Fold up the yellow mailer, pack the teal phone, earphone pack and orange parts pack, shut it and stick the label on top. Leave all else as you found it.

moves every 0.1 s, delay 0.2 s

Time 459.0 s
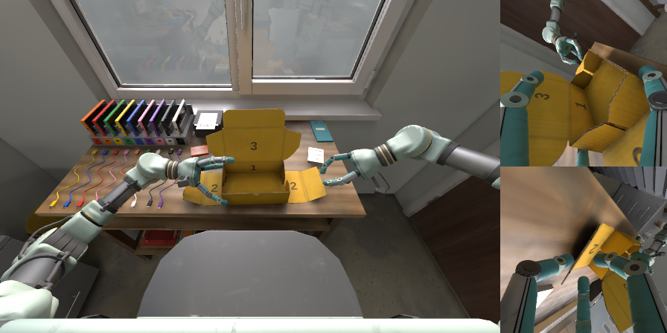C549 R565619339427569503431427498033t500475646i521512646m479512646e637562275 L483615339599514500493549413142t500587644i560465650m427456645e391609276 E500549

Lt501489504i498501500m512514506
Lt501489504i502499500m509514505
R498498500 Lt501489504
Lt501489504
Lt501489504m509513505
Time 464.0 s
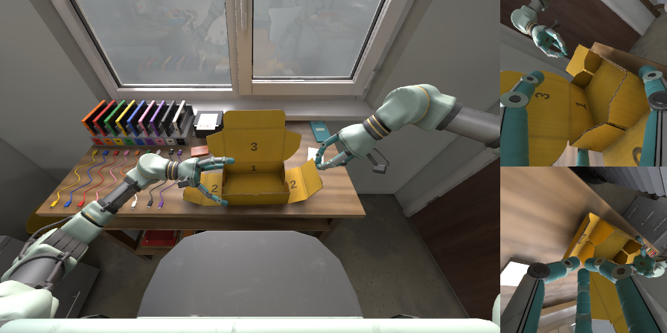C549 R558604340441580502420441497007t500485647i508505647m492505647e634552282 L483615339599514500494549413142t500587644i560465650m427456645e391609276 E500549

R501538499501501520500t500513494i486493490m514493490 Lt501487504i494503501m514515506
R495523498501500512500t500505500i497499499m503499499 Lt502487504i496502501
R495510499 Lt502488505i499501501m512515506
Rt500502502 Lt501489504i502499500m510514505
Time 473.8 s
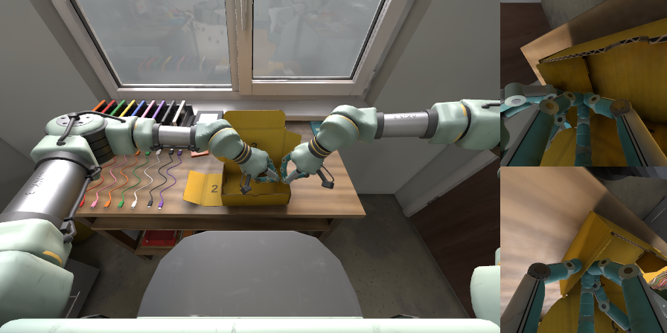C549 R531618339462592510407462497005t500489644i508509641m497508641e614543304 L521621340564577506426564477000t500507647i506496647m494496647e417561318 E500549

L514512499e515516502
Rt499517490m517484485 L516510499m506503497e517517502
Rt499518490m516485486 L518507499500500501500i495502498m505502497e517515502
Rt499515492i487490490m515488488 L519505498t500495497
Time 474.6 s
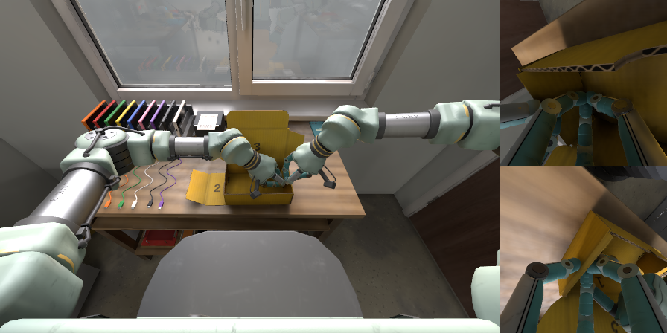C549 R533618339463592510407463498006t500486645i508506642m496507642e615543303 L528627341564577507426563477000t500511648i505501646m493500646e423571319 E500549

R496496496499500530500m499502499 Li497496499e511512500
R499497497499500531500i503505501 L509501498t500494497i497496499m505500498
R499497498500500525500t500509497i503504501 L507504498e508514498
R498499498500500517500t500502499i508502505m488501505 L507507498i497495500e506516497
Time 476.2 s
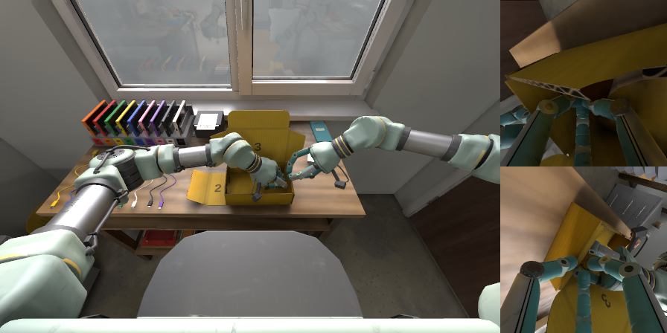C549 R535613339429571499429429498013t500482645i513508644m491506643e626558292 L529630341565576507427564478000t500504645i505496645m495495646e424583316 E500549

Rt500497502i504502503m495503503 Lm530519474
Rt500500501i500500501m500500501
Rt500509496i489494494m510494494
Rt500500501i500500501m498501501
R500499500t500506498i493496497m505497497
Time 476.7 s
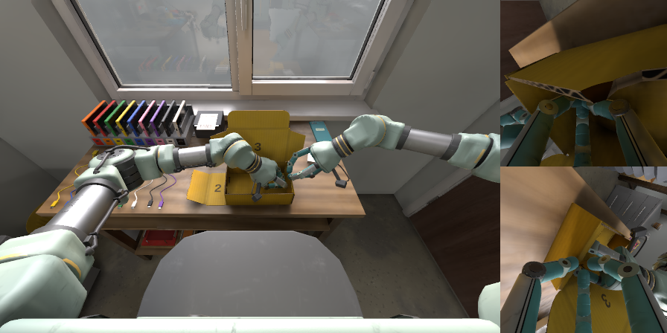C549 R535613340429571499429429498014t500482646i514508645m490506645e626557293 L529630341565576507427564478000t500504645i505496646m495495647e424583316 E500549

Rt500495503i506504504m491506504
Rt500497502
R500499500 L499507499
hold
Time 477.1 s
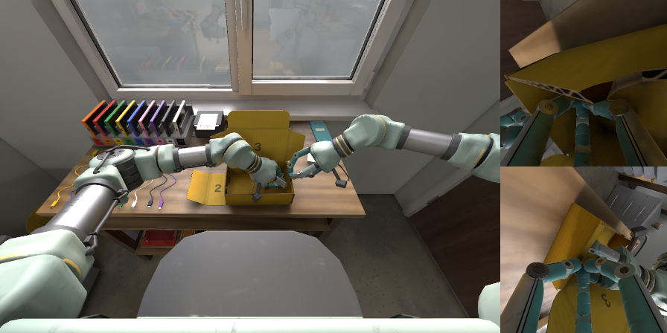C549 R535613340429571499429429498004t500488644i508505643m493504643e626557293 L529630341565576507427564478000t500504645i505496646m495495647e424583316 E500549

Rt500497502
R501501499
R503503499
R504507499500501500500t500500499
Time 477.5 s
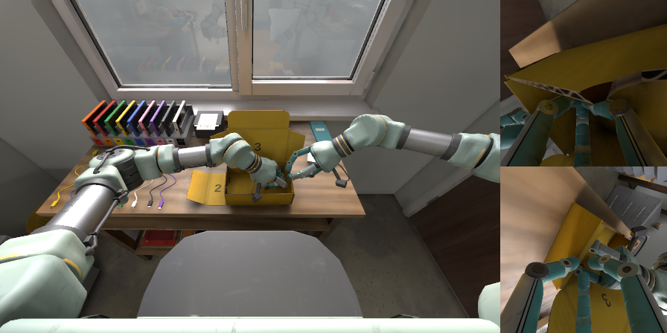C549 R535613340429571499429429498016t500484647i514508646m486508646e626557293 L529630341565576507427564478000t500503645i505496646m495495647e424583316 E500549

R504510499
R502512499t500499499i502501500m499501500
R501513499t500499500
R501514499m498499500
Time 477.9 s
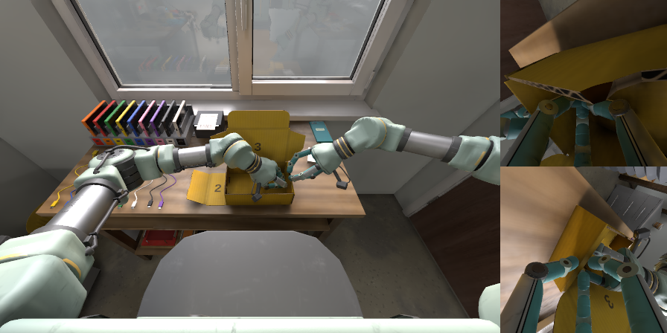C549 R536615340429571499429429498017t500483646i514508646m486508646e627558292 L529630341565576507427564478000t500503645i505495646m495495647e424583316 E500549

R501517499m498497501
R501520499499500499500t500498500i504497501m496497501
R501522499i504496501m496496501
R500525499t500498500i504493501
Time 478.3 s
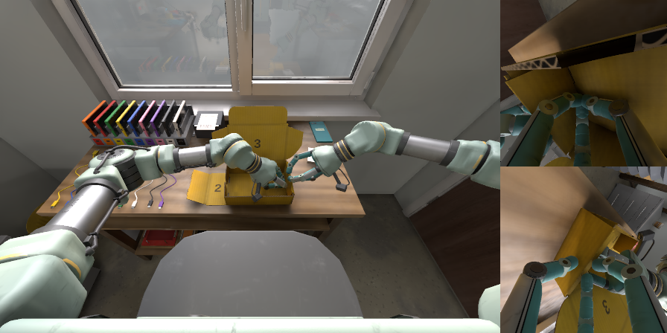C549 R537618340428570500430428498023t500482646i514515646m486515646e627560292 L528630341564576507427564478000t500503645i505495646m495494647e424583316 E500549

R499526498i504489501m495490501
R498526498i504486502m494487502
Ri504483502m493484502
Rt500498500i506481502m491482502
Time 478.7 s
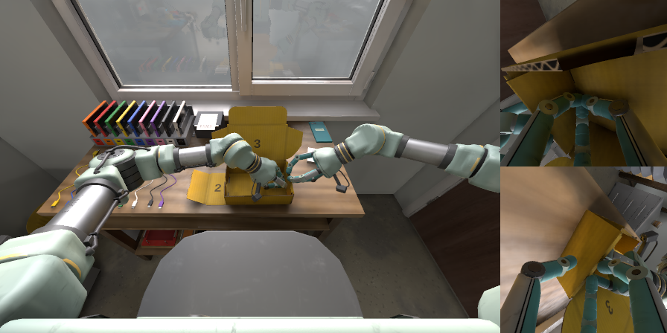C549 R538619341427568500432427498033t500480646i515523645m487523645e627562292 L528631342564576508426564478000t500503645i505495646m495495647e424583317 E500549

R496522498i506478502m490480502
R495519498t500497500i507477502m488479502
R494513498i508476501m487478502
R493506498i508475501m487477501
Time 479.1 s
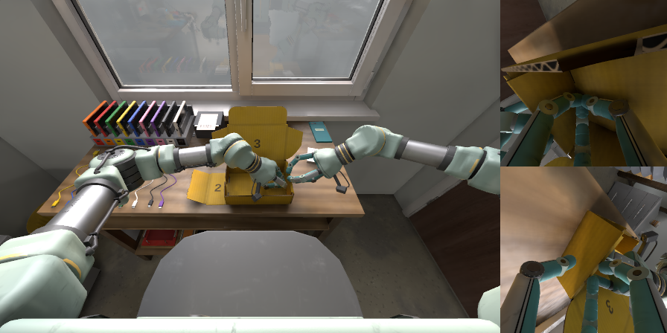C549 R538620341426567500433426498035t500479646i515524645m487524645e627563292 L528631342564576508426564478000t500503645i505495646m495494647e424583317 E500549

R492501498i509475501m486477501
R494499498i510477500m485479501
R496502498i511480500m485482501
R499505499i514482500m484484501
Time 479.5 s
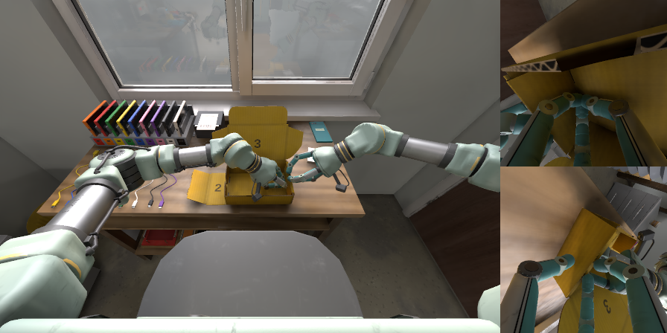C549 R537618341427568499432427498027t500477646i515514646m485514645e627561292 L529630342564576507427564478000t500503645i505495646m495494647e424583317 E500549

Ri514486500m485488501
Ri515488501m485489501
Ri515490501m485490501
R503510498t500501500i504498501m498499501
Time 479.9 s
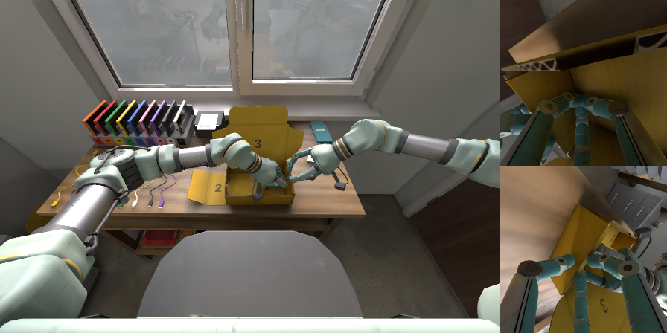C549 R536616340428569499431428498024t500477646i516505645m481505646e627560292 L529630341564576507427564478000t500503645i505495646m495494647e424583316 E500549

R504513498t500505498i495500498m507500498 L500506499
R504516498t500509497i489497495m514497495 L502505499
R503518498t500513495i483491491m519491491 L503504499
R502520498t500511495i482487490m519488489 L505503499e506509498
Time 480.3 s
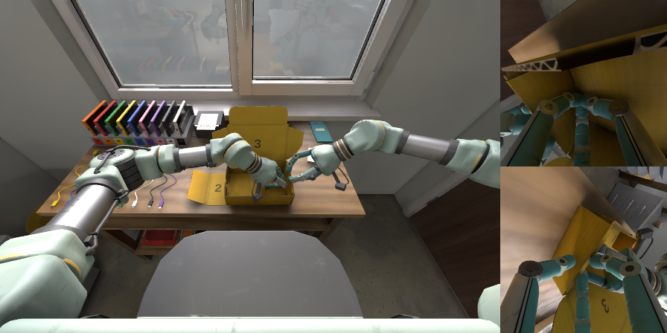C549 R537617340428570500430428498025t500480646i516510646m481510646e627560292 L529630341564576507427564478000t500503645i505495646m495494647e424583316 E500549

R502523498t500506497i487487492m515487491 L505502499e507510498
R503524497t500491505i509496503m493497503 L506502499e507512497
R503525497t500489506i512495505m490495504 Le505506499
R502526497i514493505m488493505
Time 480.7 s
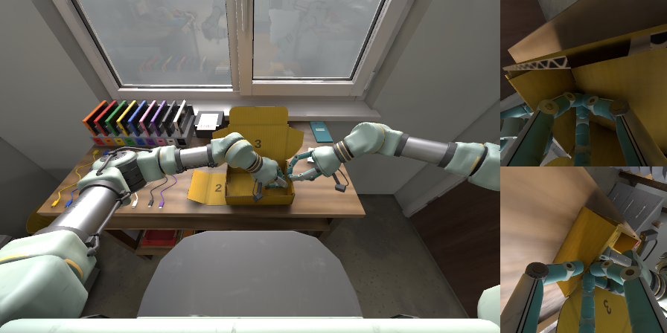C549 R537618341428569500431428498013t500491641i508515643m491515643e627561292 L529630342564577507426564478000t500504645i505496646m495495647e425584316 E500549

R500525497i515488506m487489505 Lt500478485
R499524497i516485506m486486505
Ri517483506m484483505
R498523496i518481506m483481505
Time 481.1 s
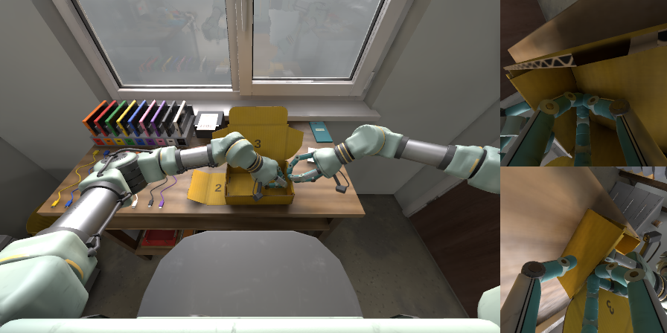C549 R538620342427568501432427498030t500480647i509523643m491522644e627563292 L529630342564577508426563478000t500505645i505497646m495496647e425585316 E500549

Ri520479506m482480505
Ri521478505m481478505
Ri522476505m480477504
Ri523475504m479476503
Ri524474504m477475503
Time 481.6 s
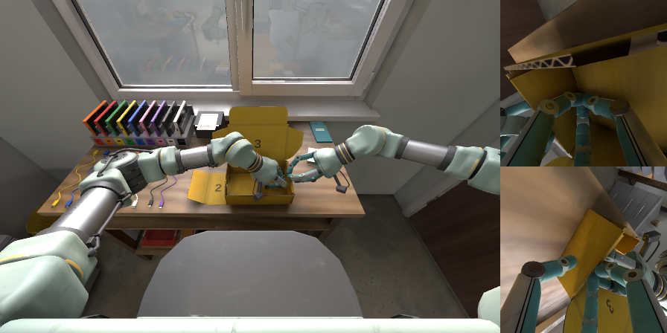C549 R539620342426567501433426498029t500480647i509522645m491522645e628563291 L529630342564577508426563478000t500505645i505497646m495496647e425585316 E500549

Ri526472504m476473503 L504504499
R497525496i527471503m475472502 L502504499
R497526496i528469503m474470502 L499504499
R497528496i530468502m473469501 L498504499
R498529496i531466501m472467501 L497504499
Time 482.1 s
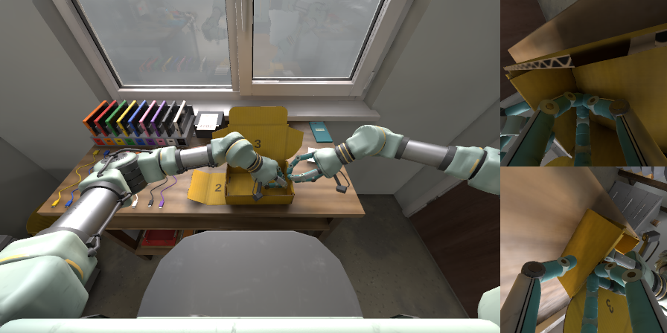C549 R539620342426567501433426498029t500480647i509522645m491522645e628563291 L529630342564577508426564478000t500505645i505497646m495496647e425585316 E500549

R498529496i531465501m471466500 L497504499
R497529496i532464501m471464500
hold
hold
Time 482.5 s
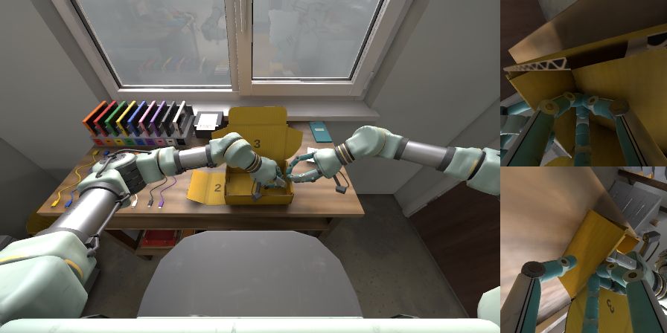C549 R538620342426567501433426497032t500480647i509525645m490524646e627564291 L528630342564576508426564478000t500504645i505496646m495495647e424586316 E500549

hold
R497530496i531462500m471463499
R497533496
R497536496i531462500
R497535496m471461500
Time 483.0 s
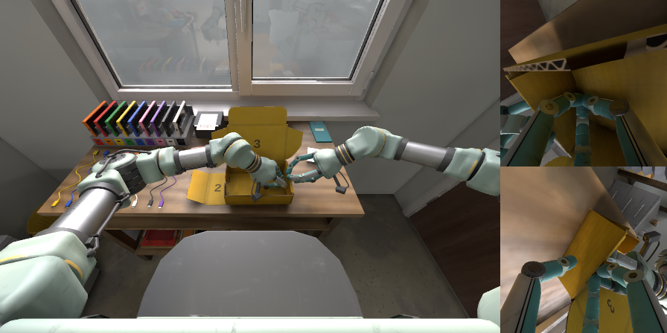C549 R538621342425566501434425497033t500480647i509526645m491525645e627564291 L528630342564576508426564478000t500504645i505496646m495495647e424586316 E500549

R499499501500500500500 L499500501500500500500
Ri530456501
Rm472457500
R499508498i523467498m481467497
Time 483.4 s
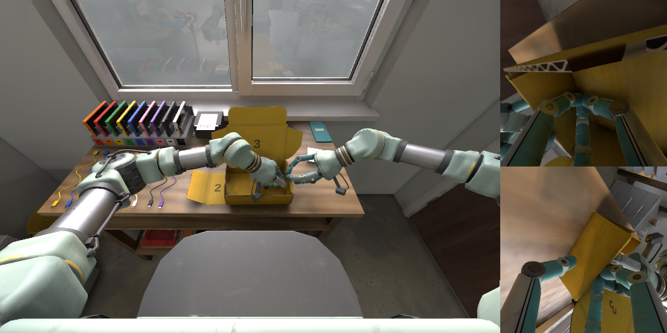C549 R539622342424565501435424497039t500480647i510530645m490530645e627565291 L528630342564576508426564478000t500504645i505496646m495495647e424586316 E500549

Rm485473496
Ri520477498m486477496 Lt500479485m529519474
Rm486478496 Lt500485490i478513483m522515482
Ri520481498m488481496 Lt500492494i485509490m514511489
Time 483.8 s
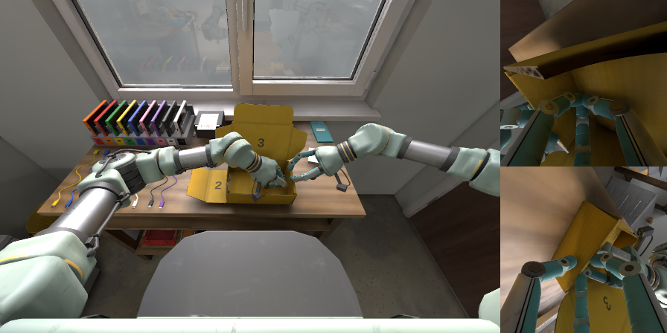C549 R538617342423564501436423496025t500480647i518508647m478506648e628564290 L529630342564576508427564478000t500504645i505496646m495495647e425586316 E500549

Rm489483497 Lt500498498i494503496m506506495
Ri520483499 Lt500501499i497502498m503505497
Rm490484497 Li497501498m503505497
R502516495497500495500t500495500i524486499m486487497 Lt500494496i487507492m512510491
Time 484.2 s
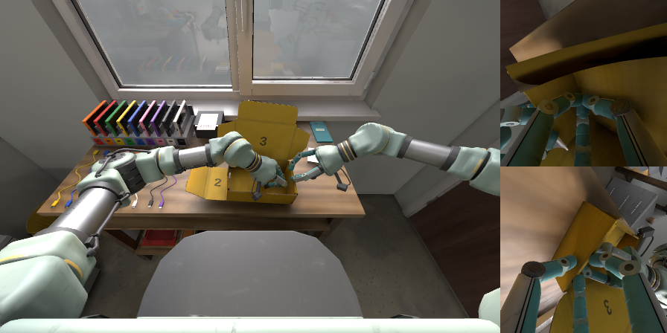C549 R538617342423564501436423496025t500480647i519506646m478505647e628563290 L529629342564576508427564478000t500505645i506495646m494495647e424585316 E500549

R500514492496500490500i524487500m486488497 Lt500486490i477513482m523515481
R500511489495500487500t500495500i526489500m484487497 Lt500481486i472516475m528518474
R500509491496500488500i524489500m486487497 Lt500483488i474515478m526517477
R501506493m489487497 Lt500490492i482510486m518512485
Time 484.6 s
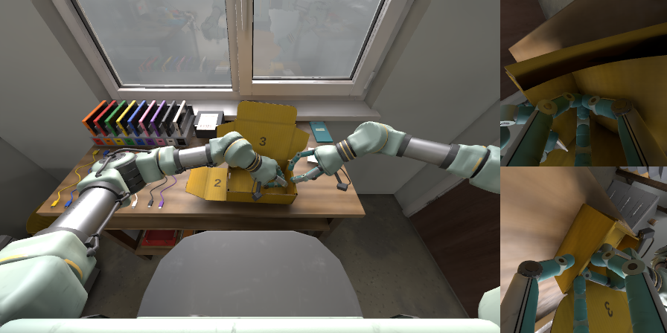C549 R538617341426567500433426497033t500476647i522508646m474507647e628562290 L529630342564576508426564478000t500504644i505495645m494496646e424585316 E500549

R502505496499501496500i517490500m493488498 Lt500496497i489506493m511508492
R502502497t500501500i501501501m502502500 Lt500503500i498501499m502502498
R502498498t500508497i487500497m514501497 Lt500504501i499500500m501501499
R501494498t500514494i477496492m522497492 Lt500502500i496501498m504503497
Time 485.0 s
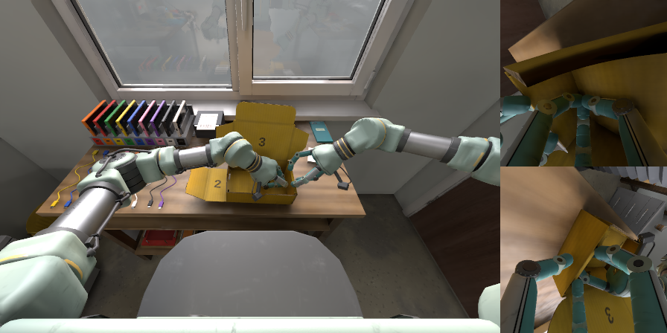C549 R538617339431572498428431499044t500474647i532507647m469507646e627559292 L529630341564576508426564478000t500505643i505495645m493496646e424585315 E500549

R500487498t500520491i469488485m531488486 Lt500493495i485508489m516510489
R499485498t500519490i471487483m527486484 Lt500483489i475514478m526515478
R498488498t500513494i483492490m517491491 Lt500481488i473516477m528516476
Rt500486507i513509509m487508509 Lt500481489
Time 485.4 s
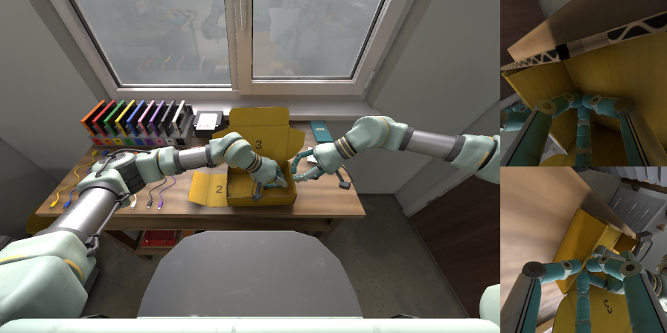C549 R538615339432573498427432500001t500491640i508503638m492504638e627557291 L528630341564577508426564478000t500506642i505495645m493497645e424585314 E500549

Lt500506504i502500503m500499502
Ri512508508 Lt500506504i502501503
Rt500495501 Lt500504504i500502502m501500502
Lt500502503m503502500
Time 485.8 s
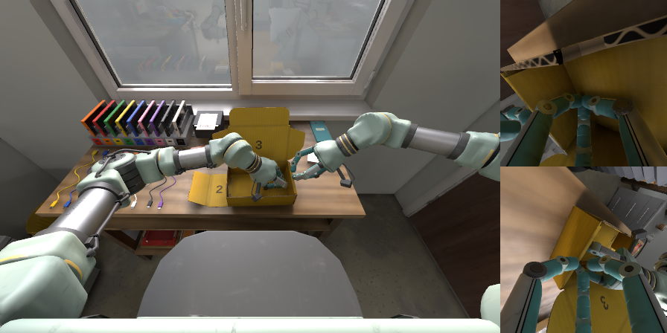C549 R538613338432573499427432500020t500481646i515509644m485508645e627556291 L528630341564576508426564478000t500506643i505494646m492496646e424585314 E500549

Lt500501502m504502499
Lt500499502
Rt500501500i499499500m501500500 Lt500497498i490507493m511506493
R500503501500499501500t500503499i496498498m504498498 L501498498499499500500t500489493i479514484m522513484
